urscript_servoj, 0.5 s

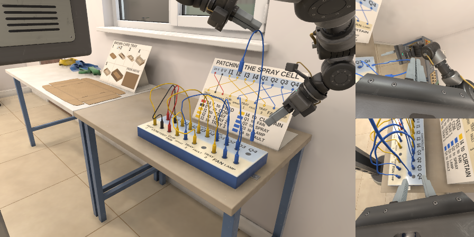R joints 82 36 -119 50 -48 54 17, 595 -331 916, -11 63 -77, 99 17 0, 36. L joints 94 -5 -98 88 -25 -26 -17, 556 -259 1172, 43 -78 -46, -35 -61 71, 1. Torso joints 830. Base. Camera -83 -600 1208, 66 64 -40, 70 -71 1
servoj([1.4330, 0.6234, -2.0749, 0.8738, -0.8391, 0.9459, 0.3008]) # right
rq_move(172) # right
servoj([1.6431, -0.0787, -1.7023, 1.5432, -0.4414, -0.4528, -0.3004]) # left
rq_move(252) # left
set_torso([0.830])
set_base([0.000, 0.000, 0.0000])

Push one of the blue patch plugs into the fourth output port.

servoj([1.4198, 0.6223, -2.0675, 0.8816, -0.8393, 0.9367, 0.3069]) # right
rq_move(254) # left
set_base([0.000, 0.000, -0.0002])
